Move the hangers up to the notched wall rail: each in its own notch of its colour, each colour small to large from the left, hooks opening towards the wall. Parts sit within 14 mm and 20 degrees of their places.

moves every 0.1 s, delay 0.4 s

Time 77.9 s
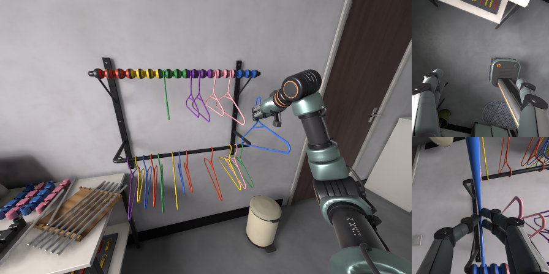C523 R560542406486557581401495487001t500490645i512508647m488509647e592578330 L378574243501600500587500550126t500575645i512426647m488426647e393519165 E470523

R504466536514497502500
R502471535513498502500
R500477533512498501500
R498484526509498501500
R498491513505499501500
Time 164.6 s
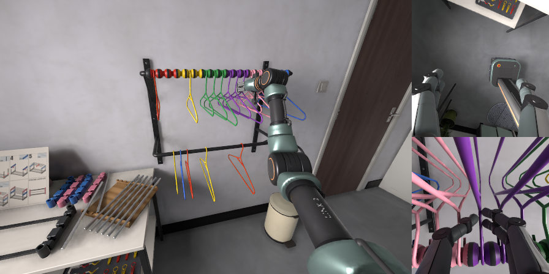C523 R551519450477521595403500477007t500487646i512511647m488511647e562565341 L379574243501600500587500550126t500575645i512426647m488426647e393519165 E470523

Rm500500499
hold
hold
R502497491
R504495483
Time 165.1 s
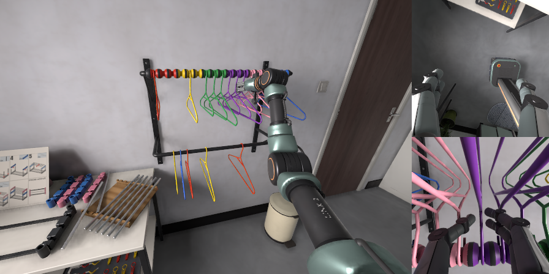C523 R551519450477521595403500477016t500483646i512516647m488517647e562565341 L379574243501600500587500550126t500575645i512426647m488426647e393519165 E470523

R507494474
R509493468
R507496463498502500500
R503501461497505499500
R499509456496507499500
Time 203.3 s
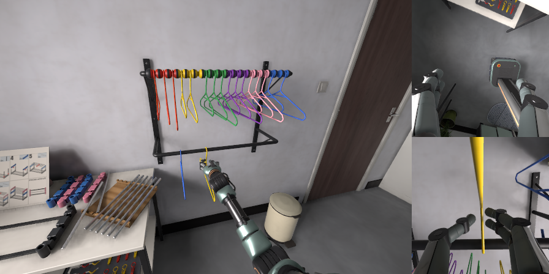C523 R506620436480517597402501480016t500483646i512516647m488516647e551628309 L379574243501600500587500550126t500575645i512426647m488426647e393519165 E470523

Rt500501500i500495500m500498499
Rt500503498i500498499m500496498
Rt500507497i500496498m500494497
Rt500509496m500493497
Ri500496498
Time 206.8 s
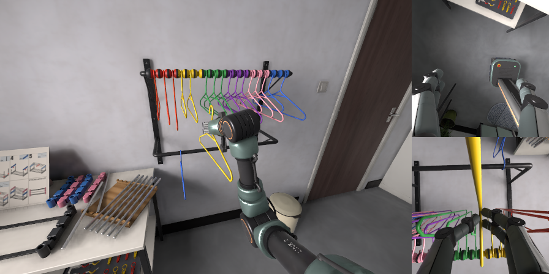C523 R509548392475533591404501473001t500491646i512509647m488508647e544607329 L379574243500600500587500550126t500575645i512426647m488426647e393519165 E470523

R491459533505501501500
R492463536504501501500
R492467537504501501500
R493475533504500501500
R495484527503500501500
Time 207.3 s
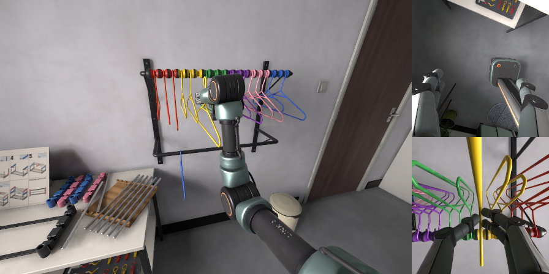C523 R503526406477526594403501476001t500491646i512509647m488508647e529587335 L379574243501600500587500550126t500575645i512426647m488426647e393519165 E470523

R498491516i500494497m500495498
hold
hold
R502500499
hold
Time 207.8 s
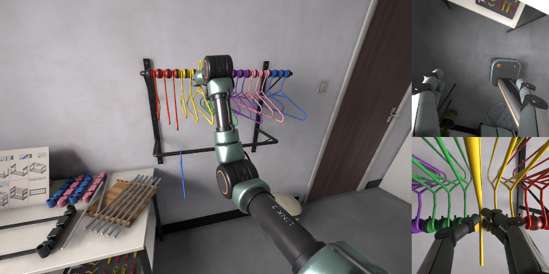C523 R498510425477520595403502477001t500491646i512509647m488508647e525570337 L379574243501600500587500550126t500575645i512426647m488426647e393519165 E470523

hold
R502500500
hold
hold
R502499499
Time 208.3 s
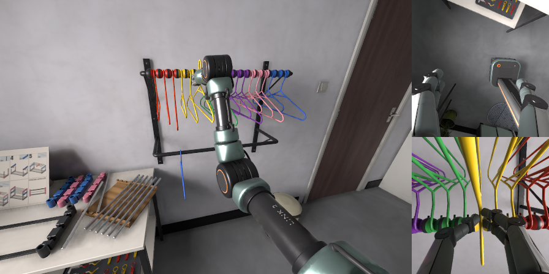C523 R498510426477519596403502477001t500491646i512509646m488509647e525569337 L379574243501600500587500550126t500575645i512426647m488426647e393519165 E470523

hold
hold
R498500512500501500500
R495501523
R495503522499501500500
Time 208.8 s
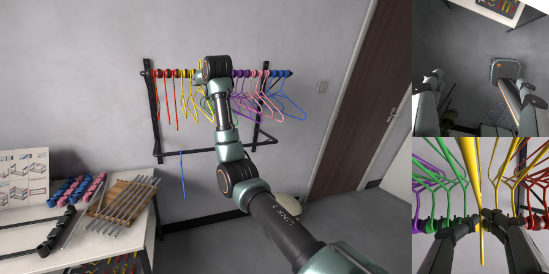C523 R498510426477519596403502477001t500491646i512509646m488509647e525569337 L379574243501600500587500550126t500575645i512426647m488426647e393519165 E470523

R497507516
R499512510
R500516507
R500516505
R501513503
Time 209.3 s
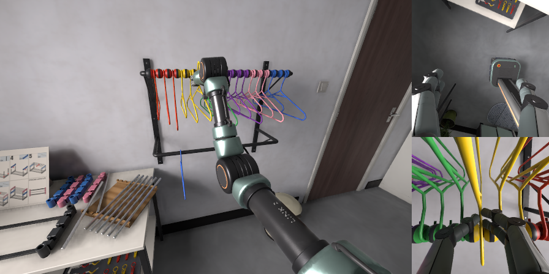C523 R496511434479520596402501478001t500491646i512509646m488509647e525565337 L379574243501600500587500550126t500575645i512426647m488426647e393519165 E470523

R501508500
R501501499
hold
hold
hold
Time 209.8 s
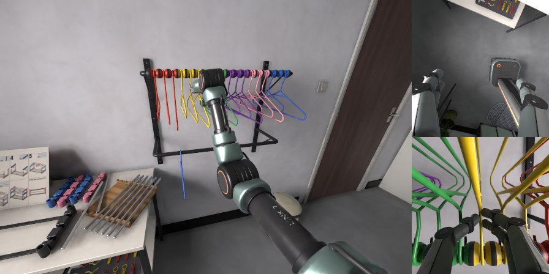C523 R495519438479520596402501478001t500491646i512509646m488509647e526570337 L379574243501600500587500550126t500575645i512426647m488426647e393519165 E470523

hold
Rt500504498i500498499m500497499
Rt500499500i500499500m500499500
Rt500498500i500501500m500502500
Rt500497500i500503500m500503500
Rt500497500i500504500m500504500
Rt500494500i500507500m500507500
Ri500504500m500505499
hold
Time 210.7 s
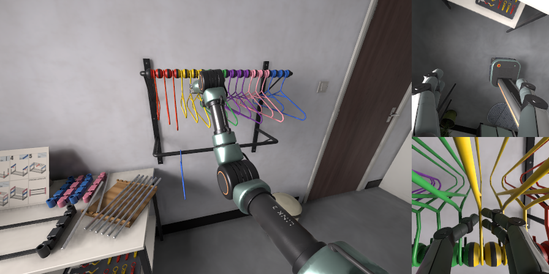C523 R495520438479520596402501478003t500489646i512510647m488509647e526571337 L379574243501600500587500550126t500575645i512426647m488426647e393519165 E470523

hold
hold
hold
hold
R503497491
R505496483
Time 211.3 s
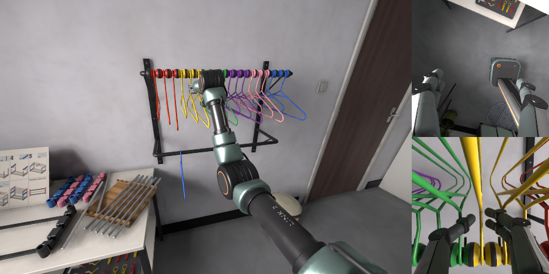C523 R495520438479520596402501478016t500483646i512516646m488516646e526571337 L379574243501600500587500550126t500575645i512426647m488426647e393519165 E470523

R507494475
R509493469
R512496465
R516501465
R522509463
R528517462
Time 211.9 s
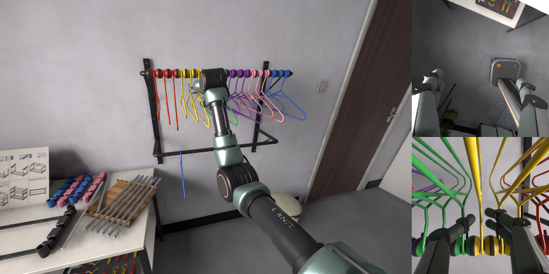C523 R497518431479520596402501478016t500482646i512516646m488516646e526574337 L379574243501600500587500550126t500575645i512426647m488426647e393519165 E470523

R531523462500499501500
R530526465
R528531468
R525536470500500500500
R520542475
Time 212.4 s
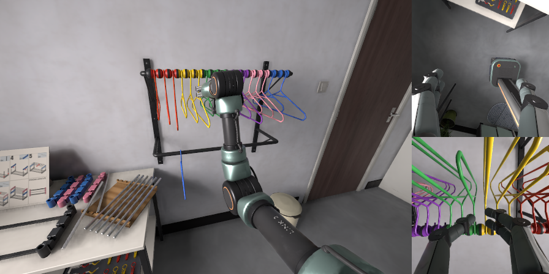C523 R506521411479520596402502478016t500482646i512516646m488516646e532585336 L379574243501600500587500550126t500575645i512426647m488426647e393519165 E470523

R513546482500499500500
R503550490
R493551497500500501500
R484549504
R478546509501500500500
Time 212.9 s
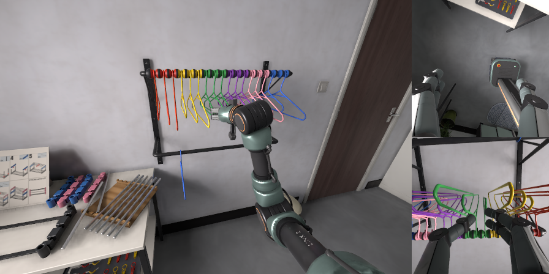C523 R519540394478519596403501477016t500482646i512516646m488516646e560603331 L379574243501600500587500550126t500575645i512426647m488426647e393519165 E470523

R474543512
R472541514
R471540515500501500500
R470539516
R468538517
